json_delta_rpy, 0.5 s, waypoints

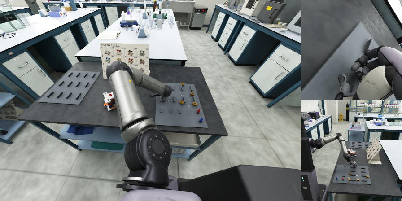R 13 -620 17, 0 -3 -100, -1 -100 3, 15, tips 14 20 91, 14 59 92, 5 37 63, -8 34 55. Base. Head -86 49. Camera 55 -81 604, 5 -66 -75, -100 -7 0

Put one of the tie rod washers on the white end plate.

{"arm": {"position": {"x": -0.4, "y": 0.1, "z": -12.9}, "thumb": {"thumb_x": 0.0, "thumb_y": 1.9, "thumb_z": -0.1}, "index": {"index_x": -0.2, "index_y": -2.0, "index_z": -0.1}, "middle": {"middle_x": 0.0, "middle_y": -0.5, "middle_z": -0.1}, "ring": {"ring_x": 0.0, "ring_y": 0.0, "ring_z": 0.7}}, "base": {"forward": -0.2, "left": 0.0, "turn_left": 0.0}, "head": {"pan": 0.1, "tilt": 0.0}}
